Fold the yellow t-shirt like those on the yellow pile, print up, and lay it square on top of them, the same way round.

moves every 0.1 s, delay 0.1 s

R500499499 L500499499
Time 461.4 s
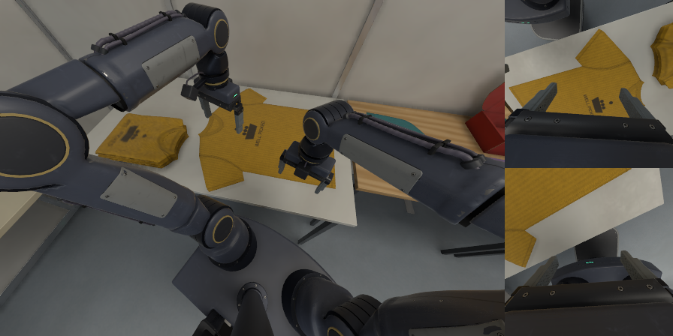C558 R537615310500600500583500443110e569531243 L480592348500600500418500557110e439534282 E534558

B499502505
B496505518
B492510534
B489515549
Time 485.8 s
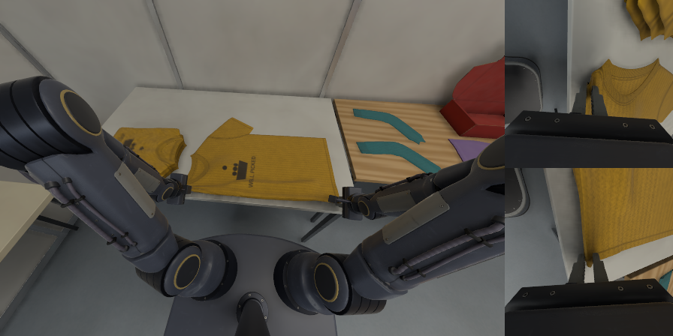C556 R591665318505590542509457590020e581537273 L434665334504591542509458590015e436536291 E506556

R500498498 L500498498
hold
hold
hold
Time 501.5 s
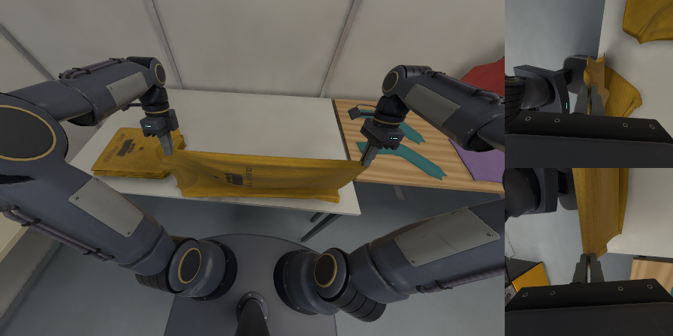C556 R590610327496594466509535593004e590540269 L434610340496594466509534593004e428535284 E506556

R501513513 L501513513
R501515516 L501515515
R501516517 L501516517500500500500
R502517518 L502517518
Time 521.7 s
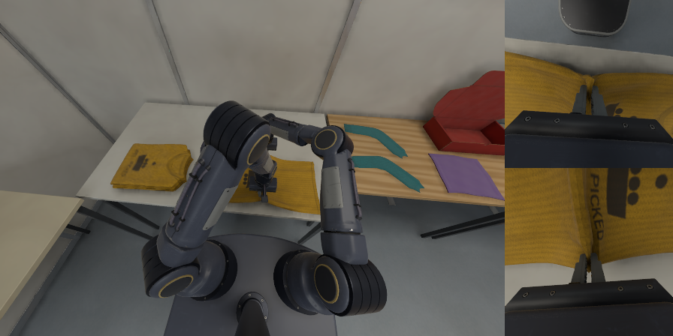C556 R519680390500600499400500510007e559592331 L513680334500600500401500510008e495553302 E506556

R499467499 L499467498
R500466499 L500466498
R500467499 L500467499
R500466500 L500467500
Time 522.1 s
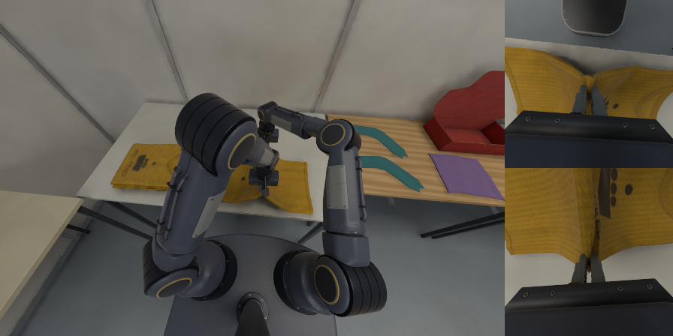C556 R519666390500600500400500510007e560584328 L513665333500600500401500510008e489544295 E506556

R500465499 L500466499
R500466498500501500500 L498467498
R500466498 L498466498500501500500
R501466499500501500500 L499467498
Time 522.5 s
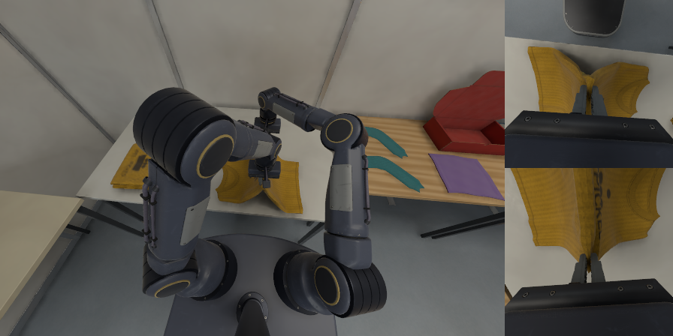C556 R519651390500600500401500511007e560578326 L513651333500600500401500510008e482538287 E506556

R501466499500501500500 L499466499500501501500
R501467498500502500500 L498467498500502501500
R501466498 L498467498500502500500e486494487
R501467497500502500500 L498468498500502500500e487495488
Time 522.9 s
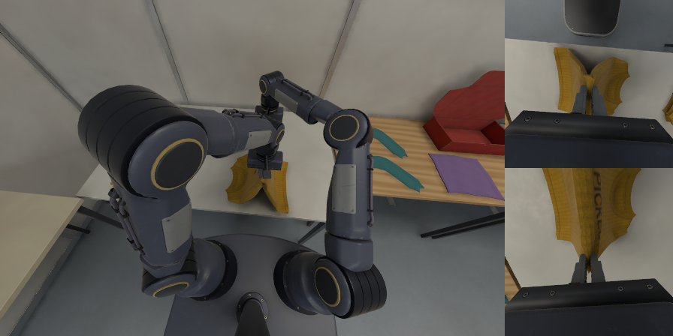C556 R520636390500600500401500513007e559572323 L512636333500600500401500513008e474534281 E506556

R502468497500503500500 L497468498500503500500e486495490
R505467497500504500500 L495467498500504500500
R505468496500505500500 L494468498500506500500
R506468496500507499500 L493469498500507500500
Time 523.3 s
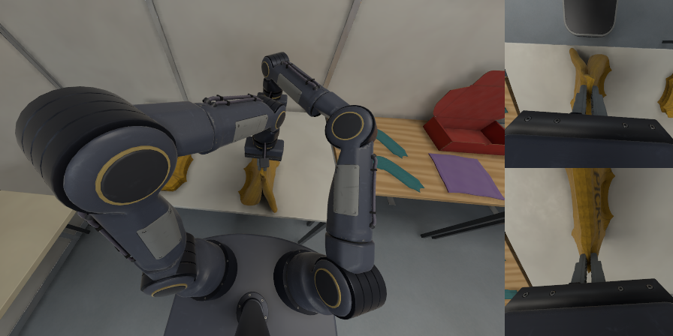C556 R521622389500600500402500517007e558568321 L510622333500600500402500518007e467531276 E506556

R507470495500508499500 L492470498500508500500
R508472495500509500500 L491472499500509501500
R509473494500510500500 L491473499500509501500
R511475493500511500500 L490475500500511500500
